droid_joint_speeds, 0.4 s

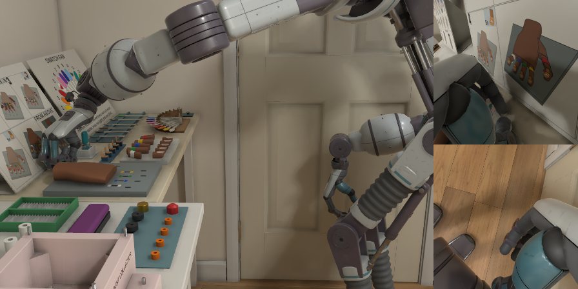R joints -9 13 -16 109 3 -75 8, 166 -155 446, -62 -13 -77, 75 17 -63, 37, tips 21 29 153, 30 87 155, 6 87 154. L joints 82 66 -77 78 40 -89 118, 676 717 782, -1 12 -99, 12 -99 -12, 0, tips 25 -45 133, 27 -74 136, 9 -54 93. Torso joints 461. Base. Camera -383 1488 1204, 55 -79 -28, -82 -57 -2

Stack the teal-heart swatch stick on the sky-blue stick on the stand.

[0.00, 0.00, 0.00, 0.00, 0.00, 0.00, 0.00, 0.69, 0.000, 0.000, 0.000, 0.000, 0.000, 0.000, 0.000, 0.000, 0.000, 0.04, -0.01, -0.06, 0.05, 0.02, -0.04, 0.06, 0.98, -0.002, 0.003, 0.001, 0.000, 0.000, 0.000, 0.000, 0.000, 0.000, -0.001, 0.000, 0.000, 0.000]
